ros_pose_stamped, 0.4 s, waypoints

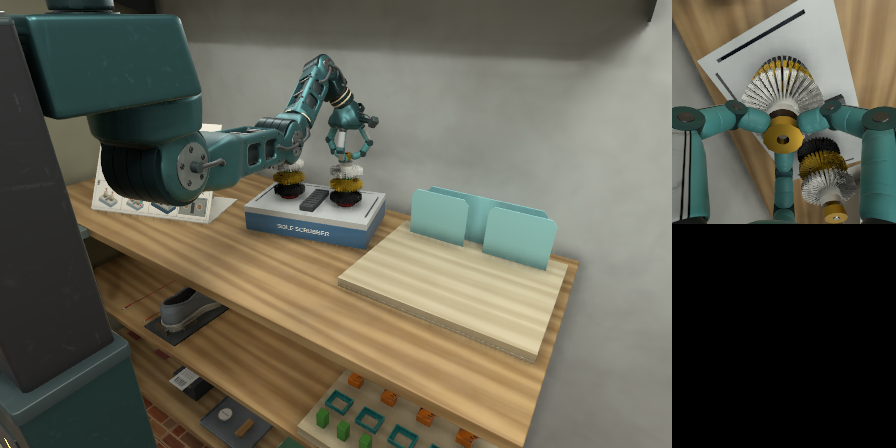R 691 107 1008, 0 0 -100, -76 65 1, 28, tips 0 -23 135, 19 11 135, -20 11 135. Base. Camera -215 -488 1366, 73 51 -45, 57 -82 0
pose: {position: {x: 0.6911, y: 0.1073, z: 1.0080}, orientation: {x: 0.420, y: -0.908, z: -0.002, w: 0.002}}
gripper: {position: 0.0284}
thumb: {thumb_x: 0.0000, thumb_y: -0.0228, thumb_z: 0.1352}
index: {index_x: 0.0190, index_y: 0.0110, index_z: 0.1350}
middle: {middle_x: -0.0198, middle_y: 0.0114, middle_z: 0.1352}
base: {forward: 0.0000, left: 0.0000, turn_left: 0.000}

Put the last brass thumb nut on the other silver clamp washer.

pose: {position: {x: 0.6912, y: 0.1074, z: 1.0087}, orientation: {x: 0.286, y: -0.958, z: 0.000, w: 0.001}}
gripper: {position: 0.0278}
thumb: {thumb_x: 0.0000, thumb_y: -0.0235, thumb_z: 0.1350}
index: {index_x: 0.0200, index_y: 0.0110, index_z: 0.1348}
middle: {middle_x: -0.0207, middle_y: 0.0114, middle_z: 0.1350}
base: {forward: 0.0002, left: 0.0000, turn_left: 0.000}
